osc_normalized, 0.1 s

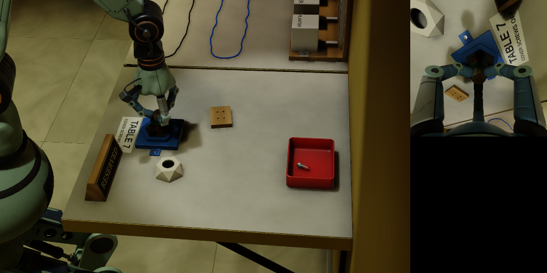R 318 -36 57, 1 -1 -100, -16 99 -1, 20, tips 0 -18 131, 16 9 132, -16 9 132. Base. Camera 216 -1273 1037, 13 75 -65, 98 -21 -6

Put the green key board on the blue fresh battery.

[0.000, 0.000, 0.000, 0.000, 0.000, 0.000, 0.93, 0.000, 0.000, 0.000, 0.000, 0.000, 0.000, 0.000, 0.000, 0.000, 0.000, 0.000, 0.000]
